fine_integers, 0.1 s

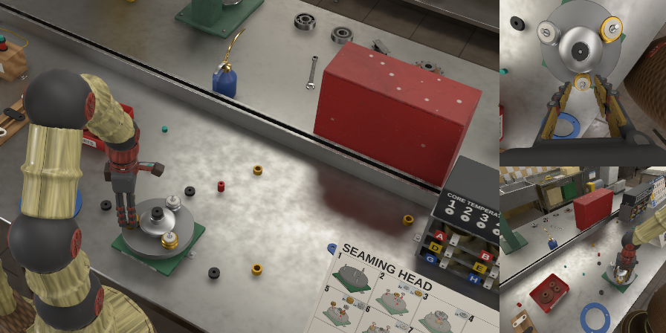R 350 224 112, 0 0 -100, -73 -68 0, 50. Base. Camera -287 -689 1467, 52 44 -73, 68 -73 5
34989,22379,11184,-28774,12553,49,5018,0,0,0

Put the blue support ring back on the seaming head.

34990,22518,14232,-28445,13307,55,5017,-10,-6,0
